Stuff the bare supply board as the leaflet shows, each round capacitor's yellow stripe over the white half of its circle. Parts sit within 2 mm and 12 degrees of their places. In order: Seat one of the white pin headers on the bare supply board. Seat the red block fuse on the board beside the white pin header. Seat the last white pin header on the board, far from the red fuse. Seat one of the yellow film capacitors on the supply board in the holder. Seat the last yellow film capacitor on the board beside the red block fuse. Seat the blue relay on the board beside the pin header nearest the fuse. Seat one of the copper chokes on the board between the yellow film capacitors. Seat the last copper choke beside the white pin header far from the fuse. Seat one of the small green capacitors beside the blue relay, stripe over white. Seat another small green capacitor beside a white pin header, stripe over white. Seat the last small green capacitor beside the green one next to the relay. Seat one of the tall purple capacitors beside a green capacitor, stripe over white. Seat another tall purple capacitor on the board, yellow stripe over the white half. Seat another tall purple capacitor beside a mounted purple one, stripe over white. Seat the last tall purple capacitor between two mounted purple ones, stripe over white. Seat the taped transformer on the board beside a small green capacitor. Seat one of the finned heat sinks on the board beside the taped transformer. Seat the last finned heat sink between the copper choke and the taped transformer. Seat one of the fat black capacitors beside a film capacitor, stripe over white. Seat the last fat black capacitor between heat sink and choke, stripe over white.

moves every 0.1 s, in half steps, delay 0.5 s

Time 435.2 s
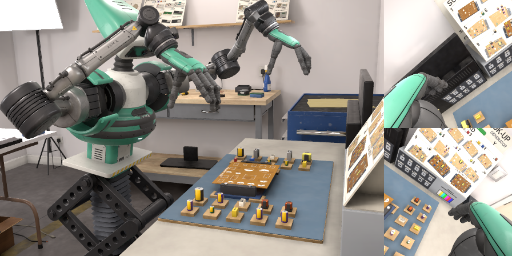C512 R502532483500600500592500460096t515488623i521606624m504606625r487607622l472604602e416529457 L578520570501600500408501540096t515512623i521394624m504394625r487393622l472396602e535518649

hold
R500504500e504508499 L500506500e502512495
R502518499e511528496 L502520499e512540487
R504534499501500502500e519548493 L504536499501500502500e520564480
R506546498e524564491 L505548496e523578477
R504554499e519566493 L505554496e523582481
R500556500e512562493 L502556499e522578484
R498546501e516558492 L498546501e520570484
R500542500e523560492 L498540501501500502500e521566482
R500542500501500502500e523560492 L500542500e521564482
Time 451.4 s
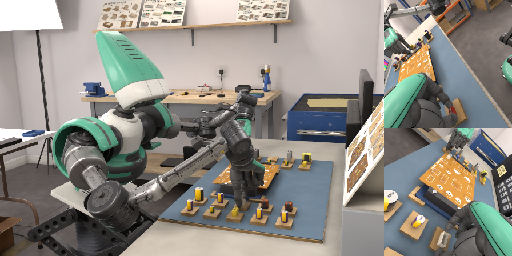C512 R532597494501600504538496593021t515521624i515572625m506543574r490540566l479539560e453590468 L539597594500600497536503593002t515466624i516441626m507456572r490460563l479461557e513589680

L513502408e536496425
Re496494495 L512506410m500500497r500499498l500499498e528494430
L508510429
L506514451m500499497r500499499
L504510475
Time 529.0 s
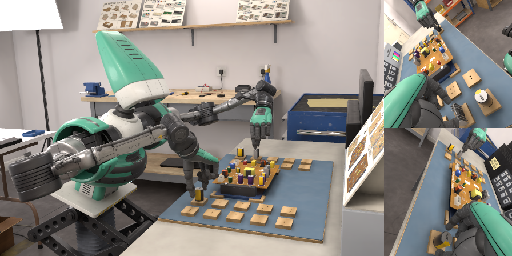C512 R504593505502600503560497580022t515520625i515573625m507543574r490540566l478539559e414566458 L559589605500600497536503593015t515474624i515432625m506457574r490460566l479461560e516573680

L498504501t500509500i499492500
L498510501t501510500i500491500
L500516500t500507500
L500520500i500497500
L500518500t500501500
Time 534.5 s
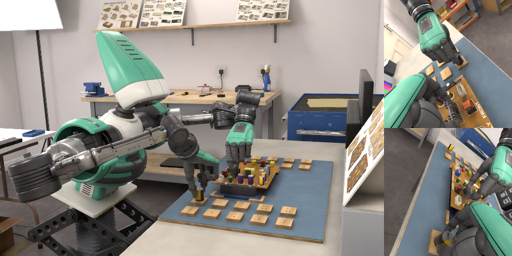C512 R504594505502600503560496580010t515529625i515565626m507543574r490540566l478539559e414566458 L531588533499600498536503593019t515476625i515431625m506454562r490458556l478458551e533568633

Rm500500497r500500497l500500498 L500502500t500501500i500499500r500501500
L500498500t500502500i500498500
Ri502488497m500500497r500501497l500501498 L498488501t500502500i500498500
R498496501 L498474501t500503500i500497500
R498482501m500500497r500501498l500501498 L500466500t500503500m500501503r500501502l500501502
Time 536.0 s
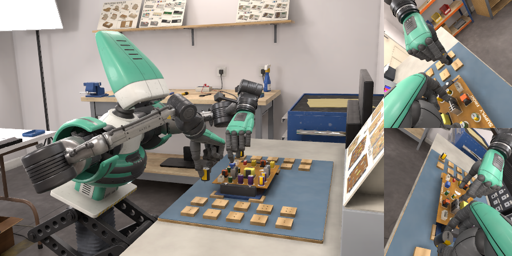C512 R511580512502600504560496580009t515530624i515565625m507544563r490542556l478542551e425560459 L533581543499600497545503589026t515482625i515425625m506456571r490460563l479461557e532567639

R569532577 L523498626500538500500
R555540563 L522498620503536501500
R540540545 L520502608503532501500e480498539
R521532522 L516524586503526501500e477494542
R504520505e503502501 L510544562502520499500e478494538
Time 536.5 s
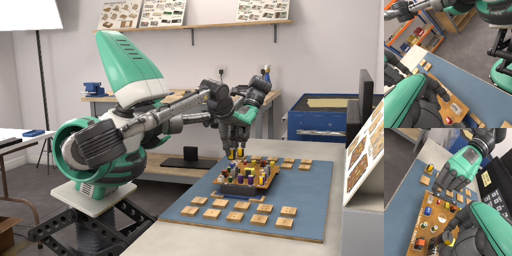C512 R531575536501600503560497580009t515530624i515565625m507545563r490543555l478542551e452550469 L539581576499600497572503570026t515482625i515425625m506456574r490460566l478461560e528571658

R499510498 L504548535e486502524
L502536510e490506514
L501530502
L500520500
hold
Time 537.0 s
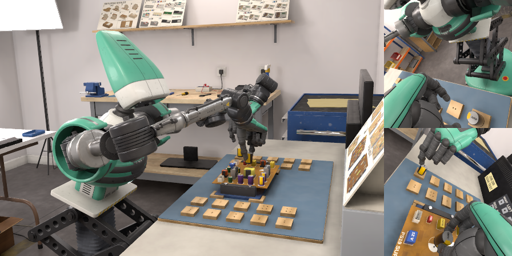C512 R544584552501600503560496580009t515530624i515565625m507545563r490543556l478542551e466552478 L544583606498600497589503545026t515482625i515425625m506456574r490460566l479461560e522572671

hold
L500500500
hold
hold
hold
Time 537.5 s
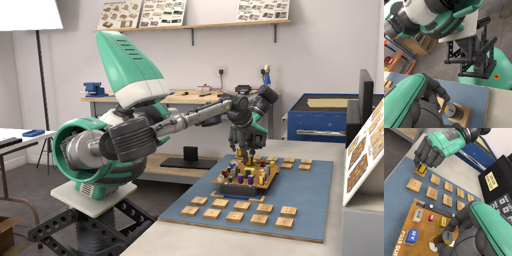C512 R545585551502600504560496580009t515530624i515565625m507545563r490543556l478542551e466552478 L545593610498600498591502541026t515482625i515425625m506456574r490460566l479461560e519573675

R497502499 L497502499t500494500i500505500
R497506497 L497504499
R499508498502500499500 Lt500494500i500505500
R500506500 Lt500495500i500505500
R498506501 Lt500495500i500505500
R498506501 Lt500495500i500505500
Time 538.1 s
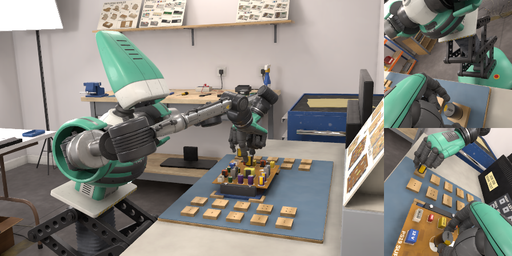C512 R544585551502600504560496580009t515530624i515565625m507545563r490543556l478542551e466552478 L545594610498600498591502541026t515482625i515425625m506456574r490460566l479461560e519573675

R500504500 Lt500495500i500505500
R500502500 Lt500495500i500505500
Lt500497499i500503499
Lt501493498i501507498m500500498r500500498l500500498
L498500501t501489496i502511496m500500497r500500497l501500497
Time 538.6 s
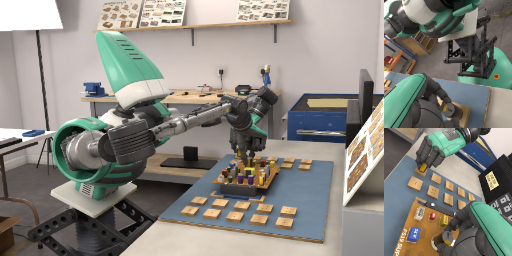C512 R544587551502600504560495580009t515530624i515565625m507545563r490543556l478542551e465553477 L545594610498600498591502541013t515473625i515433625m506456574r490460566l479461560e519574676

Lt501488497m500500497
Rt501509498i501491498 L500496500t501487497i502512497m500500497r500500497l501499497
R498500501t500503499i500497499 L500482500m500500497r500500497
R498502501t500499500i500501500 L500464500m500500497l500500498
R500502500t500499500i500501500 L499448492501488502500m500500497r500500497l500500498
R500500500t500498500i500502500 L502440482500474500500
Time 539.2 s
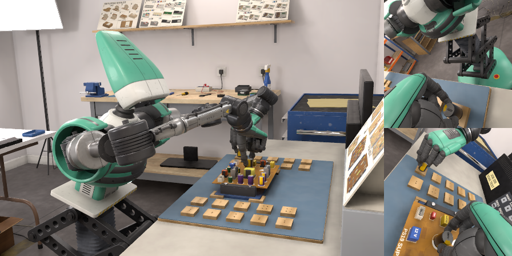C512 R544588551502600504560495580009t515530624i515565625m507545563r490543556l478542551e465553477 L545594610498600498591502541009t515470624i515436625m506456572r490460564l479461557e519574676

R500488500t500498500i500502500 L505444473500460500500t501488496m500500497r500499497l500499498
R498472501t500496500i500504500 L506454464500450500500e497480503
R498458501t500496500i500503500m500499503r500498502l500499502 L506474457500442500500m500500497r499499498l500499498e491484512
R497454497499502498500m500499507r500499504l500499503 L505490456500436500500
R489464481500506500500m499499508r500498507l501498506 L505498456498434501500
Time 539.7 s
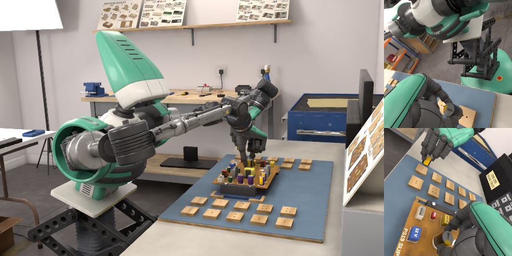C512 R544588551502600504560495580012t515529625i515566625m507545563r490543556l478542551e465554477 L545586609498600498588503547009t515470625i516436626m507456567r491460560l479460554e520572674

R479480459500512500500m499500506l501499504 L507500455497434499500m500499499r500498499l500499499
R466492436500518500500m500500505r500499503l500500503e444494459 L507500455499434498500
R457498418498524501500m500500502r500500502l500500502e429496456 L506500453499434498500
R450500405498528501500m500500502r500500502e416506452 L504500454499434498500
R447500400501528502500r500500502e411518454 L507502455499434498500
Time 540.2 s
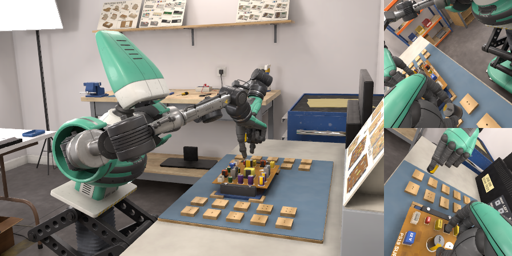C512 R544580550503600504561495579018t515524624i515570625m507543568r490542558l478541553e465551478 L547578598498600498553503585009t515470624i515436626m507456564r490459557l478459551e519568675

R448498398501528502500r500500502l501500501e405516460 L507498455499434498500
R446502398499530503500 L506502453500434500500
R446498398498530501500 L506498453499434498500
R448500398499530503500l500499501 L506500453499434498500e519474465
R450500403499528503500 L506500453499432498500
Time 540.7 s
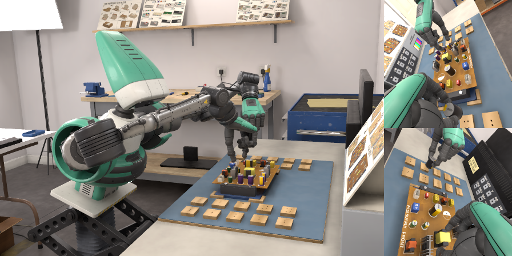C512 R533578530504600503576495565018t515524624i515571625m506543573r490541564l478540558e449551467 L549578586500600497494503600009t515470624i515436626m507455563r490457556l478458551e517567678

R455500412500526500500 L507500455499432498500
R464500430500520500500 L507500455500434500500
R473498450499514503500 L506500453500434500500
R487498475499508503500 L506500453500434500500e522466413
R497498492 L507500455500434500500e514462405
